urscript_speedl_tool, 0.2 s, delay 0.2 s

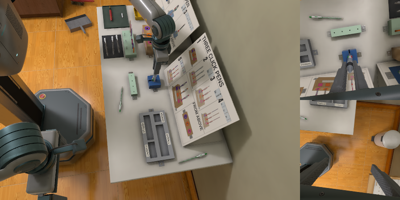R -194 635 101, 0 100 0, 12 0 -99, 128. L 91 800 594, 0 100 0, -16 0 99, 18. Camera 922, 7 88 47, 100 -8 0

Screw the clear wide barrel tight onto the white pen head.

speedl(in_tool([0.000, 0.000, 0.000, 0.00, 0.00, 0.00]), a=5) # right
rq_move(0) # right
speedl(in_tool([-0.003, 0.003, 0.000, 0.00, -0.01, 2.00]), a=5) # left
rq_move(231) # left
